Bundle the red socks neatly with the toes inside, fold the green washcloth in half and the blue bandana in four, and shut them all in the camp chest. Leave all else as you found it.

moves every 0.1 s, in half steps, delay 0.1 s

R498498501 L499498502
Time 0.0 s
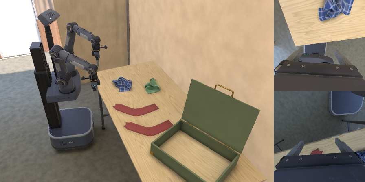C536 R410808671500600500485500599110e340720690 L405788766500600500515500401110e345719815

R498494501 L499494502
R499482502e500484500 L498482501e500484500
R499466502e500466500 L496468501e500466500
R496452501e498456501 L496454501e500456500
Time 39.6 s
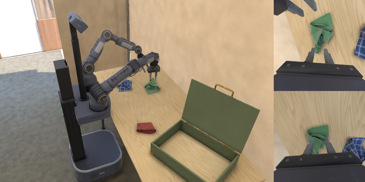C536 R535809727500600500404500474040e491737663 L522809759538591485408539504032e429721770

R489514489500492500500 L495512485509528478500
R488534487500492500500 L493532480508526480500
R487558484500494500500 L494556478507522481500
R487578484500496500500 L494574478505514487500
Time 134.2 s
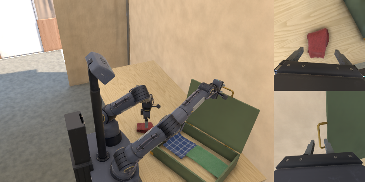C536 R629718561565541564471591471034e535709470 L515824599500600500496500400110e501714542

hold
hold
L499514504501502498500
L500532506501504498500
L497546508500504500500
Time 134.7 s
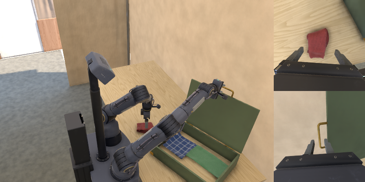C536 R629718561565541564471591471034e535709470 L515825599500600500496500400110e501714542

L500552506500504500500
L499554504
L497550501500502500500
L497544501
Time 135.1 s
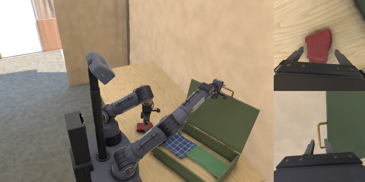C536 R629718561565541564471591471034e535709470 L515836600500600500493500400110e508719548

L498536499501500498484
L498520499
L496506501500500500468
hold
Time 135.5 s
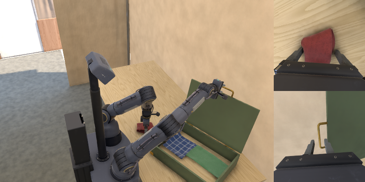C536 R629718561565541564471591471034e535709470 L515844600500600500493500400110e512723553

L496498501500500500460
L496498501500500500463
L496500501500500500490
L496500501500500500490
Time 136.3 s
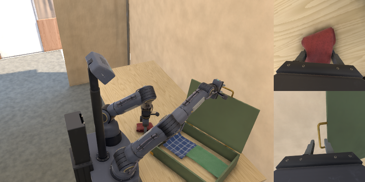C536 R629718561565541564471591471034e535709470 L513844600500600500493500400074e512723553

L496500499501500498490
L496500499501500498490
L498498499500500500490
L499498502500500500490
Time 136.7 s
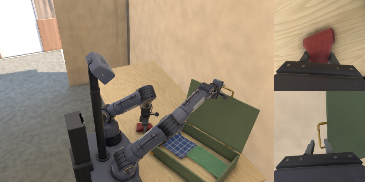C536 R629718561565541564471591471034e535709470 L513844600500600500493500400054e512722554

L498500499500500500490
L498500499500500500490
L498498499500500500490
L498498499500500500490
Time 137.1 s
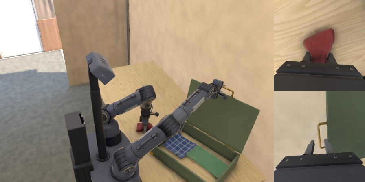C536 R629718561565541564471591471034e535709470 L513844600500600500493500400045e512722554

L498500499500500500490
hold
L497500501500500500490
L497498501500500500490
L498498499500500500490
hold
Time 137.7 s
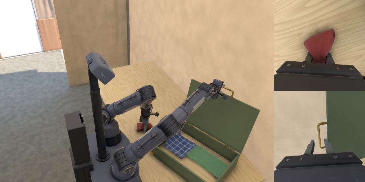C536 R629718561565541564471591471034e535709470 L513844600500600500493500400035e512722553

L498500499
hold
L497500501500500500490
L498500499500500500490
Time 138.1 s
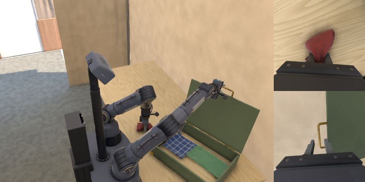C536 R629718561565541564471591471034e535709470 L513844600500600500493500400021e512722553

L498500499500500500490
hold
L498500499501500498496
hold
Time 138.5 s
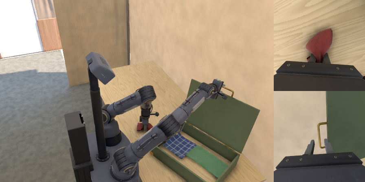C536 R629718561565541564471591471034e535709470 L513844600500600500493500400017e512722553

hold
hold
L499478502
L500452500
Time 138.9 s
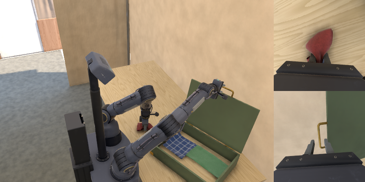C536 R629718561565541564471591471034e535709470 L513844600500600500493500400017e511722554

L499422497
L501402496
L510396489499500502500
L523394478
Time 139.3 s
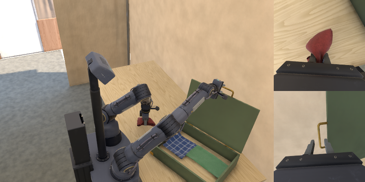C536 R628718561565541564471591471034e535709470 L514827600501600500493500400017e503714546

L536404466
L545414459
L541436464
L531454473
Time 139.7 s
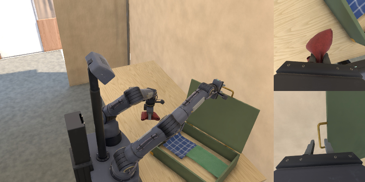C536 R629718561565541564471591471034e535709470 L522807592500600501493500400017e492710532

L516476485
L504492495
hold
hold
hold
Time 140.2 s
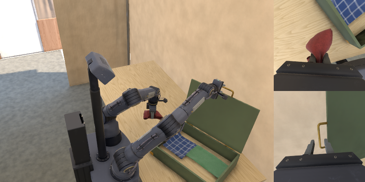C536 R629718561565541564471591471034e535709470 L525803590500600500493500400017e489710529

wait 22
L511498483500504500500
L524498464500508500500
L538500442500514500500
L550500427497518501500
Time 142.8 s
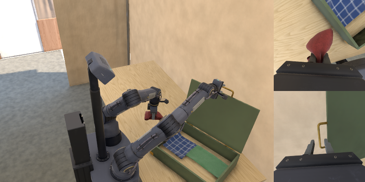C536 R629718561565541564471591471034e535709470 L527803586499600500490500401017e489711527

L558498415497520501500
L559498413497520501500
L560498411496522501500
L560498411496522501500
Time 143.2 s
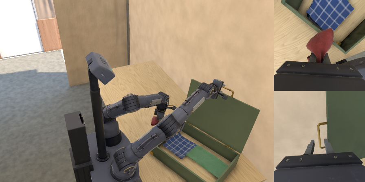C536 R629718561565541564471591471034e535709470 L539803569498600499477499403017e487715519

L559498413498520499500
L559500413498520499500
L560500411496522501500
L561498414496522501500
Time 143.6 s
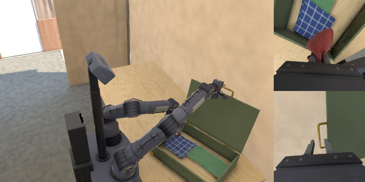C536 R629718561565541564471591471034e535709470 L552803551497600498462497407017e489720515

L561498414498522499500
L560498411498522499500
L559498413496520501500
L561498414496520501500
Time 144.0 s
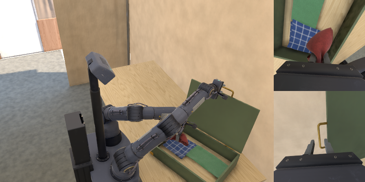C536 R629718561565541564471591471034e535709470 L566803532496600497448496414017e494727513

L561500414496522499500
L561504414496522499500
L557516419496520499500
L553534425496518499500
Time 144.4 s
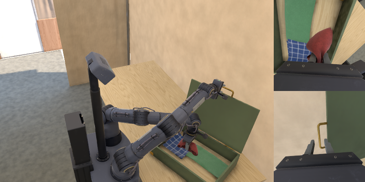C536 R629718561565541564471591471034e535709470 L579803513495600496436494423017e503737516

L539562446496512499500
L525586466496508499500
L510598484498504499500
L501598496
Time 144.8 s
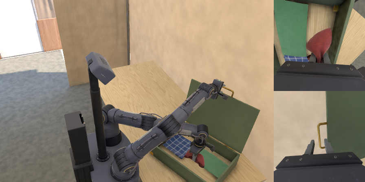C536 R629718561565541564471591471034e535708470 L588816501494600495429492430016e514753520

L497588501
L499568504
L499552502
L497542501
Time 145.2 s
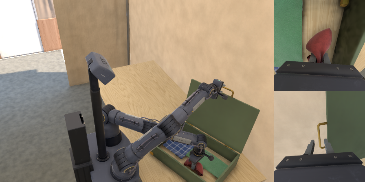C536 R629718561565541564471591471034e535708470 L588834500494600495429492430016e515762520

L497524501
hold
hold
L497500501500502500512
